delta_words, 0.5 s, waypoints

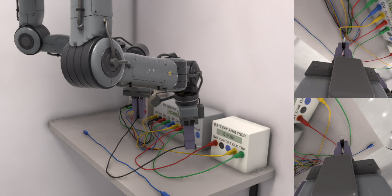R 127 376 933, 10 99 0, -1 0 -100, 10. L -24 351 1138, 3 99 10, 95 0 -31, 10. Base. Camera 476, 0 25 97, 100 -1 0

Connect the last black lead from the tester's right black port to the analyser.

R right 59 down 14 away 52 ccw 31 close 10 L right 125 down 25 near 26 tipnear 1 cw 34 close 10 B500500500
